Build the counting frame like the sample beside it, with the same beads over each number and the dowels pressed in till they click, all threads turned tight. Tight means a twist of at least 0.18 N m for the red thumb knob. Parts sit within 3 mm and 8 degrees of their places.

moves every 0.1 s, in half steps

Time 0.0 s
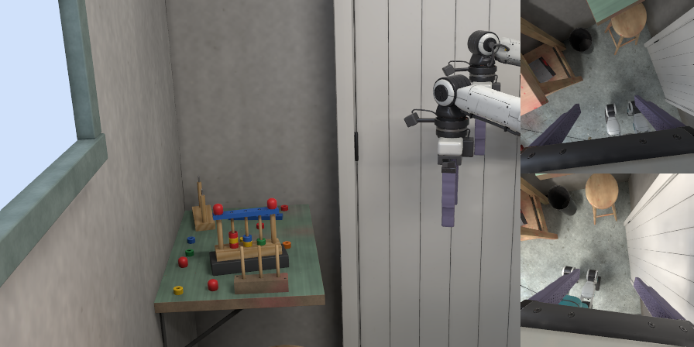C517 R637623688500600500531500595128e708581697 L595636602500600500531500595128e638584542

hold
R500496500 L500496500
R500488500e500488500 L500488500e500488500
R500478500e500476500 L500478500e500476500
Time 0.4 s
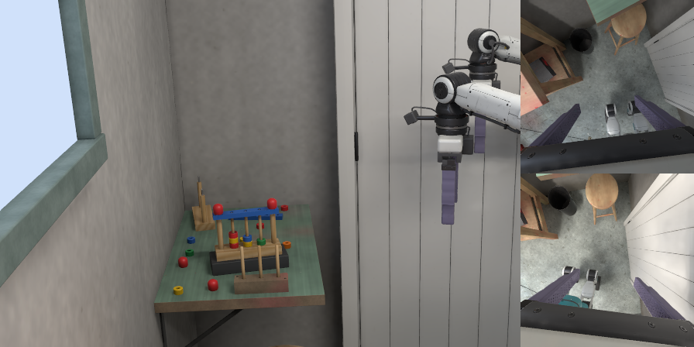C517 R637621688500600500531500595128e707581697 L595634602500600500531500595128e638583542

R500468500e500466500 L500468500e500466500
R500458500e498462500 L500458500e500462500
R500448500e496458498 L500448500e502458502
R500450500e498458498 L500452500e502458502
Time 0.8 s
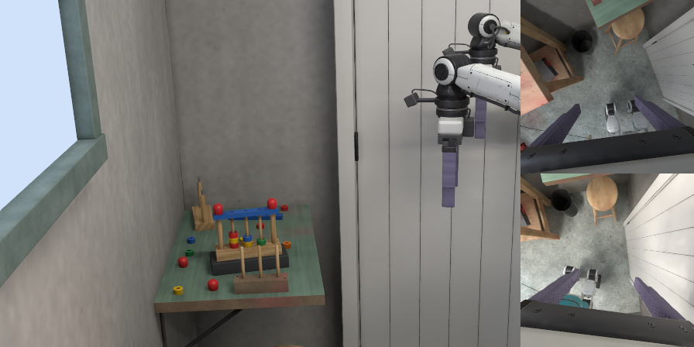C517 R637611688500600500531500595128e707572697 L595624602500600500531500595128e638575542

R500458500e500458498 L500458500e500460500
R500462500e500460500 L500462500e500460500
R500464500e502460502 L500464500e500460500
R500462500e502460502 L500462500e500460500
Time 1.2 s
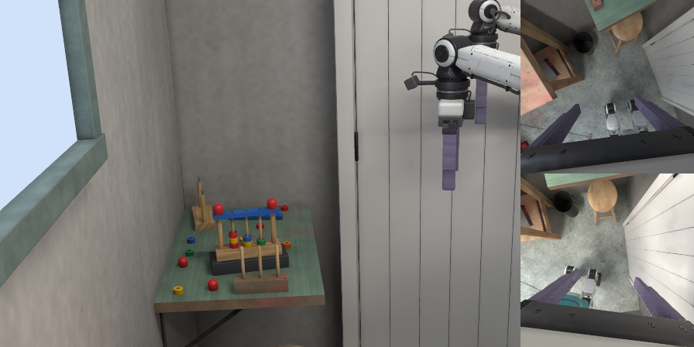C517 R637602688500600500531500595128e707563697 L595615602500600500531500595128e638566542

R500460500e500460500 L500460500e500460500
R500460500e500460500 L500458500e500460500
R500460500e500460500 L500458500e500460500
R500460500e500460500 L500460500e500460500
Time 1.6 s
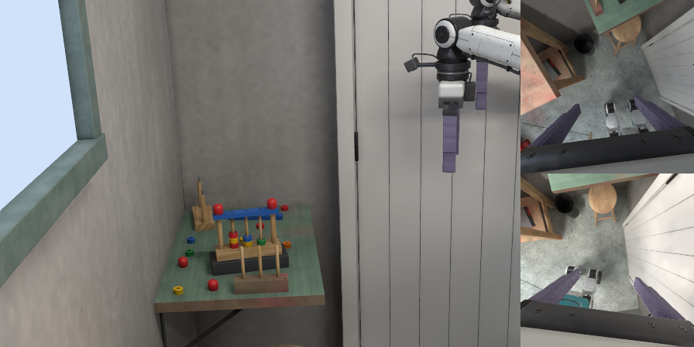C517 R637593688500600500531500595128e707554697 L595606602500600500531500595128e638557542

R500460500e500460500 L500462500e500460500
R500462500e500460500 L500464500e498460500
R500460500e500460500 L500460500e500460500
R500462500e500460500 L500460500e500460500
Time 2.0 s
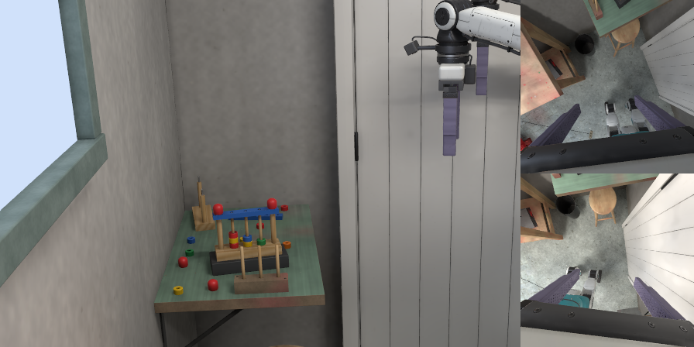C517 R637584688500600500531500595128e707545697 L595597602500600500531500595128e638548542

R500462500e500460500 L500462500e500460500
R500464500e502460502 L500466500e498462498
R500470500e504462504 L500470500e498462496
R500482500e504472504 L500480500e498472498
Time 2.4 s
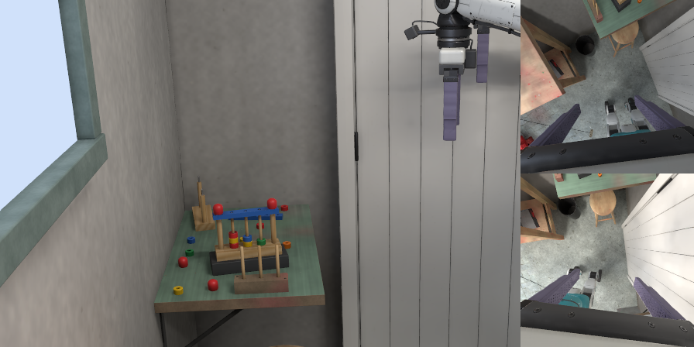C517 R637577688500600500531500595128e707536697 L595590602500600500531500595128e638539542

R500492500
hold
hold
hold
hold
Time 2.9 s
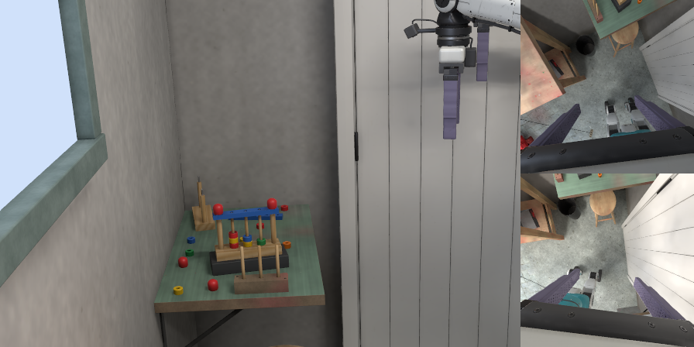C517 R637577688500600500531500595128e708535697 L595590602500600500531500595128e638538541

hold
R500500500 B504500503
B512500508
B521500513
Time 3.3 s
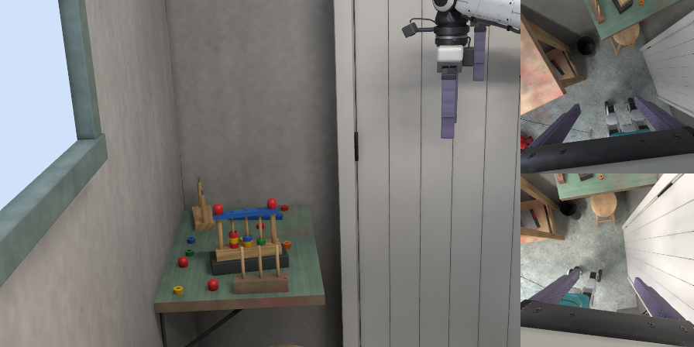C517 R633576687500600500529500596128e704535698 L593589601500600500529500596128e636538541

B530500518
B537501522
B544501527
R496500498 B550502531
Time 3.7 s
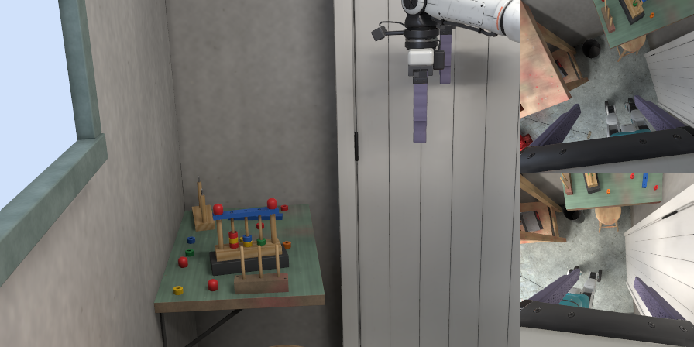C517 R609577686500600500522500597128e682535701 L575589596500600500522500598128e625538540

B556502534
B560502537
B564502540
L500500498 B566502541
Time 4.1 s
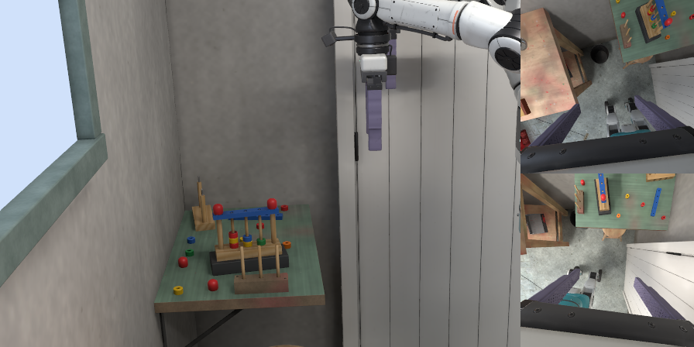C517 R572577679500600500511500599128e644535703 L549589586500600500510500599128e606538537

B567503542
B568503542
B567503541
B565502540
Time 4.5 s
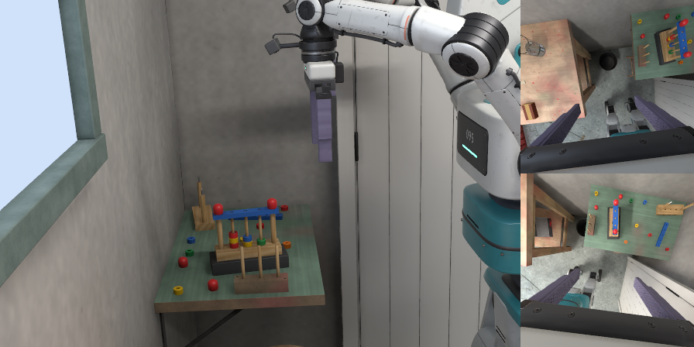C517 R533577667500600500498500600128e601535700 L522590572500600500497500600128e585538530

B563502539
B559502537
B554502533
B548502530
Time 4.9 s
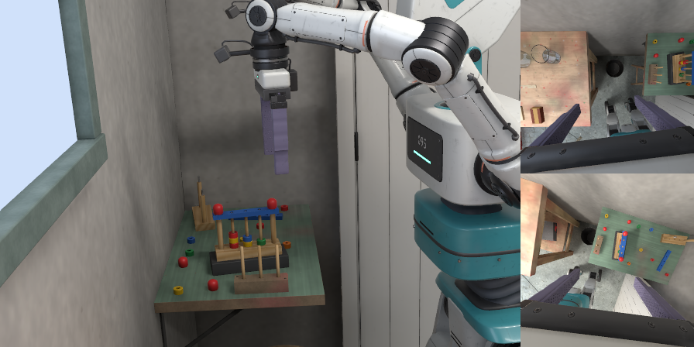C517 R501577652500600500487500599128e564535693 L500590557500600500486500599128e567538522

B541501526
B534500521
L502498502 B526500516
R504500504 B518500512
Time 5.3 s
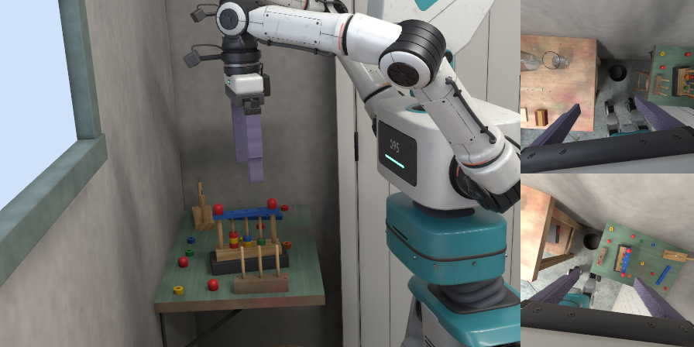C517 R484577643500600500480500598128e542535686 L489590548500600500480500598128e557538516

R504498502 B510500507
hold
hold
hold
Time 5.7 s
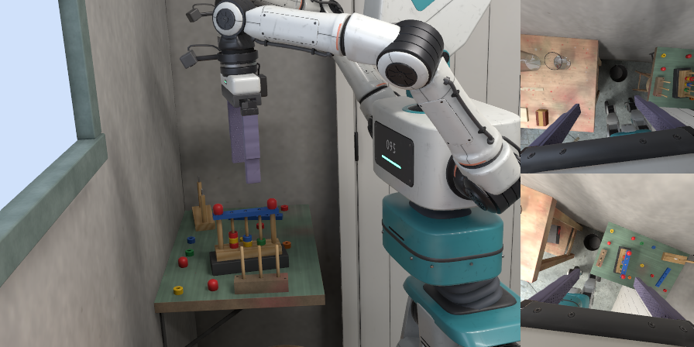C517 R483577642500600500480500598128e539535685 L489589547500600500480500598128e555538515

hold
hold
R492516519500504500460e492516523
R486532543500508502460e483536548
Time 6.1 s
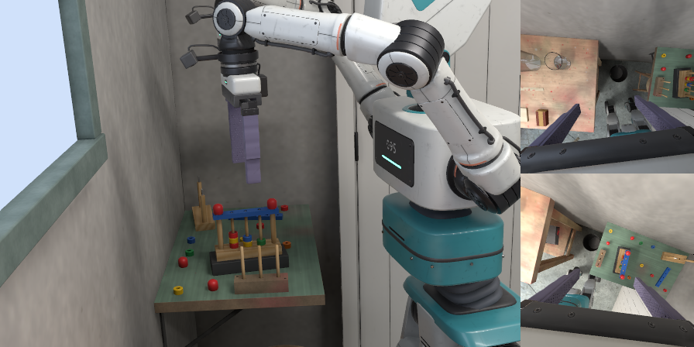C517 R482579645500600500482500598128e538536687 L489589546500600500480500598128e555537515

R477550564500514502460e479554566
R472560578500520502500e478568574
R469568587500526504460e490568573
R468570593499532506460
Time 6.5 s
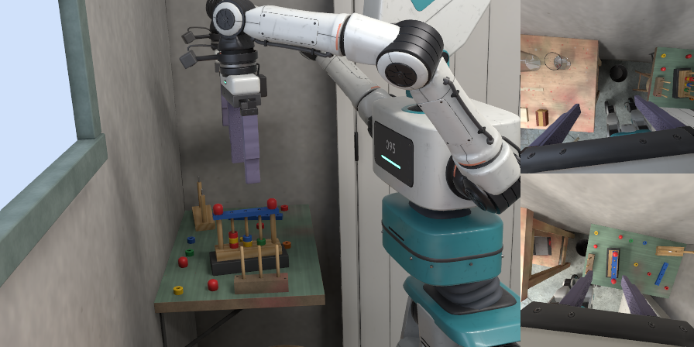C517 R475593663497600500499500600057e534550703 L489589547500600500480500598128e555538515

R468572593501534506465e506562561
R466572595501536506500e507562553
R466572595501538506500
R466572595503540506500
